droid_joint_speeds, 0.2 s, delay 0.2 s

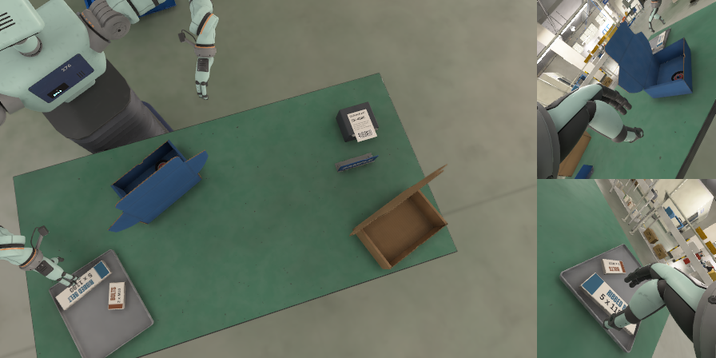R joints 41 63 -9 97 83 -93 50, 580 -383 120, 0 1 -100, 100 1 0, 70, tips 13 -2 105, 18 81 106, 3 81 105. L joints 9 94 19 117 132 -68 2, 446 321 242, 12 -12 -98, -69 70 -18, 36, tips 12 -14 105, 18 -64 105, 4 -63 105. Torso joints 192. Base. Camera 999 100 1259, -18 17 -97, 67 74 0

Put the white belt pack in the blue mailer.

[0.02, -0.18, -0.04, -0.48, -0.22, 0.38, -0.47, 0.14, 0.000, 0.000, 0.000, 0.000, 0.000, 0.000, 0.000, 0.000, 0.000, -0.01, -0.01, 0.02, 0.00, 0.00, -0.01, 0.00, 0.55, 0.000, 0.000, 0.000, 0.000, 0.000, 0.000, 0.000, 0.000, 0.000, 0.000, 0.000, 0.000, 0.00]
